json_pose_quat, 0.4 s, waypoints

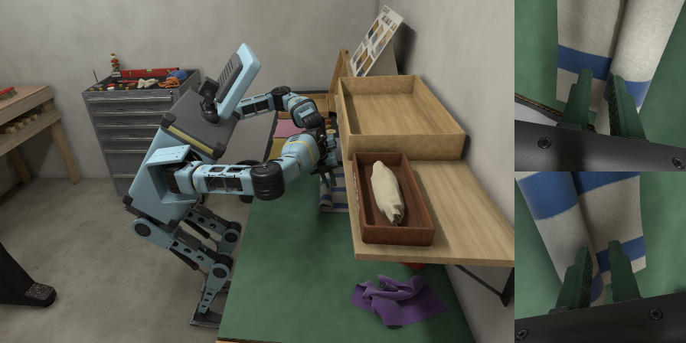R 613 -66 70, 35 -2 -94, 94 -2 35, 17. L 615 91 70, 35 0 -94, -93 5 -35, 17. Base. Camera 541 -1221 833, -16 84 -52, 99 13 -8
{"right": {"position": [0.613, -0.066, 0.070], "rotation": [0.129, 0.704, 0.688, 0.120], "gripper": 0.017}, "left": {"position": [0.615, 0.091, 0.070], "rotation": [0.128, -0.679, 0.712, -0.125], "gripper": 0.017}, "base": [0.000, 0.000, 0.000]}

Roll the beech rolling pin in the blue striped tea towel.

{"right": {"position": [0.570, -0.065, 0.072], "rotation": [0.135, 0.702, 0.687, 0.127]}, "left": {"position": [0.573, 0.093, 0.072], "rotation": [0.136, -0.678, 0.711, -0.130]}}
